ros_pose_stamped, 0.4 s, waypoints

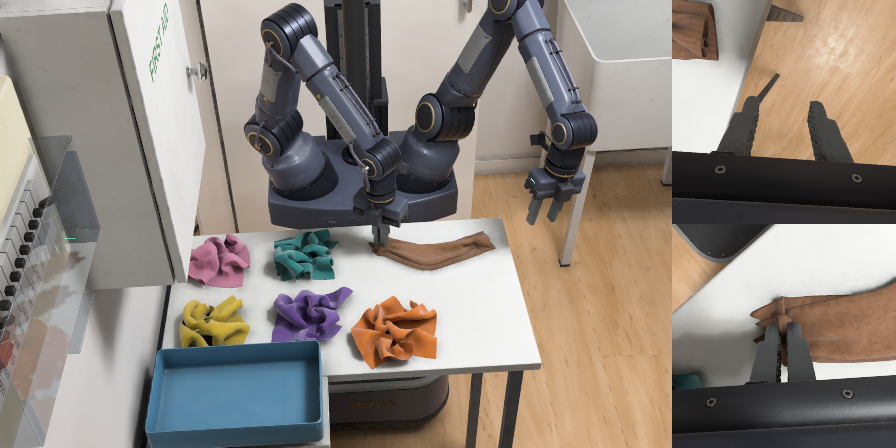R 331 30 897, 0 0 -100, 52 85 0, 5. L 360 373 960, 0 -18 -98, -31 94 -17, 42. Base. Camera 1709 -53 2169, -75 -1 -66, 3 100 -5
right_pose: {position: {x: 0.3315, y: 0.0300, z: 0.8967}, orientation: {x: -0.270, y: -0.963, z: 0.001, w: 0.001}}
right_gripper: {position: 0.0051}
left_pose: {position: {x: 0.3597, y: 0.3728, z: 0.9602}, orientation: {x: 0.155, y: -0.984, z: 0.087, w: 0.013}}
left_gripper: {position: 0.0415}
base: {forward: 0.0000, left: 0.0000, turn_left: 0.000}

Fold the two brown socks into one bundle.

right_pose: {position: {x: 0.3362, y: 0.0399, z: 0.9251}, orientation: {x: -0.242, y: -0.970, z: 0.032, w: -0.007}}
right_gripper: {position: 0.0000}
left_pose: {position: {x: 0.3597, y: 0.3729, z: 0.9603}, orientation: {x: 0.155, y: -0.984, z: 0.087, w: 0.012}}
base: {forward: 0.0001, left: 0.0001, turn_left: 0.000}
